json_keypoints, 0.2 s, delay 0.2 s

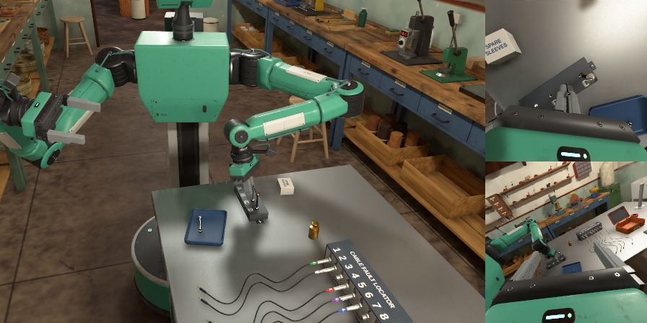R 674 -195 382, 7 98 -17, 97 -10 -20, 110. L 502 211 49, 14 22 -97, 85 -53 1, 2. Camera 1544 65 792, -85 10 -51, 9 100 4
{"right": {"points": [665.5, -313.3, 401.5, 610.7, -188.5, 394.6, 737.3, -202.0, 368.4]}, "left": {"points": [484.9, 185.0, 165.0, 511.3, 205.2, 49.2, 492.6, 216.7, 49.0]}}

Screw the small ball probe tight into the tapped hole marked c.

{"right": {"points": [665.7, -312.6, 401.1, 610.9, -187.8, 394.1, 737.5, -201.4, 368.0]}, "left": {"points": [467.3, 215.2, 164.8, 499.8, 207.7, 49.1, 498.3, 227.6, 49.1]}}
